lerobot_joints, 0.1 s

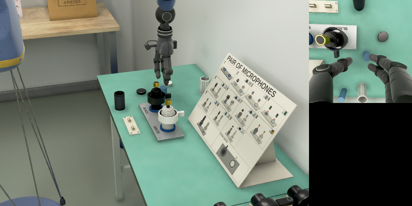R joints 94 28 -112 106 -70 -1 83, 704 -94 912, -2 0 -100, 12 99 0, 44, tips 0 -34 177, 15 33 178, -15 32 178. Torso joints 798. Base. Camera 138 -1417 1576, 32 82 -48, 93 -37 0
{"j1.pos": 94.1, "j2.pos": 28.2, "j3.pos": -112.4, "j4.pos": 105.8, "j5.pos": -69.7, "j6.pos": -1.5, "j7.pos": 83.5, "grip.pos": 29, "thumb_x.pos": 0.0, "thumb_y.pos": -33.9, "thumb_z.pos": 176.9, "index_x.pos": 15.2, "index_y.pos": 32.6, "index_z.pos": 178.2, "middle_x.pos": -15.2, "middle_y.pos": 32.2, "middle_z.pos": 178.2, "t1.pos": 797.6, "forward.pos": 0.0, "left.pos": 0.0, "turn_left.pos": 0.0}

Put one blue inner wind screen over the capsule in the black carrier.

{"j1.pos": 92.4, "j2.pos": 26.3, "j3.pos": -112.4, "j4.pos": 103.7, "j5.pos": -68.7, "j6.pos": -2.9, "j7.pos": 83.4, "grip.pos": 29, "thumb_x.pos": 0.0, "thumb_y.pos": -34.0, "thumb_z.pos": 176.9, "index_x.pos": 15.2, "index_y.pos": 32.7, "index_z.pos": 178.1, "middle_x.pos": -15.2, "middle_y.pos": 32.7, "middle_z.pos": 178.5, "t1.pos": 797.2, "forward.pos": 0.0, "left.pos": 0.1, "turn_left.pos": 0.0}
